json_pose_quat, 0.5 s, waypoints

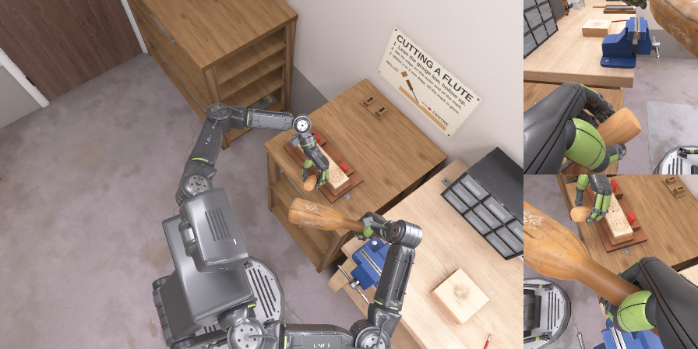R 478 -63 1086, -48 -8 -88, 45 83 -32, 0, tips 15 50 120, 21 55 125, 5 41 118, -11 43 119, -28 49 109. L 451 202 978, -41 -39 -82, -63 77 -5, 32, tips 14 -23 124, 21 -71 125, 4 -69 126, -12 -65 122, -27 -66 109. Base. Camera 95 -264 2278, 14 39 -91, 93 -38 -2
{"right": {"position": [0.478, -0.063, 1.086], "rotation": [0.225, -0.267, -0.931, 0.107], "gripper": 0.000, "thumb": [0.015, 0.050, 0.120], "index": [0.021, 0.055, 0.125], "middle": [0.005, 0.041, 0.118], "ring": [-0.011, 0.043, 0.119], "little": [-0.028, 0.049, 0.109]}, "left": {"position": [0.451, 0.202, 0.978], "rotation": [0.272, 0.313, -0.902, 0.122], "gripper": 0.032, "thumb": [0.014, -0.023, 0.124], "index": [0.021, -0.071, 0.125], "middle": [0.004, -0.069, 0.126], "ring": [-0.012, -0.065, 0.122], "little": [-0.027, -0.066, 0.109]}, "base": [0.000, 0.000, 0.000]}

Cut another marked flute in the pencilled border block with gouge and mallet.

{"right": {"position": [0.477, -0.062, 1.088], "rotation": [0.236, -0.264, -0.930, 0.101], "thumb": [0.021, 0.080, 0.101], "index": [0.019, 0.024, 0.107], "middle": [0.005, 0.040, 0.118], "little": [-0.027, 0.049, 0.109]}, "left": {"position": [0.446, 0.205, 0.977], "rotation": [0.273, 0.313, -0.901, 0.123], "gripper": 0.017, "thumb": [0.016, -0.060, 0.110], "index": [0.020, -0.048, 0.118], "middle": [0.004, -0.060, 0.123], "ring": [-0.012, -0.060, 0.121]}}
